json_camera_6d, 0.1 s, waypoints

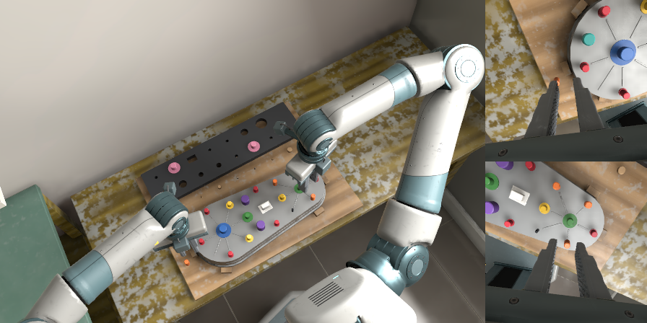R 166 52 1247, 7 45 89, 68 -67 29, 28. L -136 221 1243, 8 44 89, 95 -30 7, 23. Base. Camera 1292, -8 -44 -89
{"right": {"position": [0.166, 0.052, 1.247], "rotation": [-0.729, -0.588, 0.350, 0.681, -0.674, 0.286], "gripper": 0.028}, "left": {"position": [-0.136, 0.221, 1.243], "rotation": [-0.298, -0.844, 0.446, 0.951, -0.301, 0.066], "gripper": 0.023}, "base": [0.000, 0.000, 0.000]}

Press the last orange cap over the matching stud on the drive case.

{"right": {"position": [0.232, -0.009, 1.264], "rotation": [-0.693, -0.623, 0.362, 0.717, -0.645, 0.263], "gripper": 0.028}, "left": {"position": [-0.151, 0.244, 1.252], "rotation": [0.027, -0.895, 0.445, 0.996, -0.011, -0.084], "gripper": 0.023}, "base": [0.000, 0.000, 0.001]}
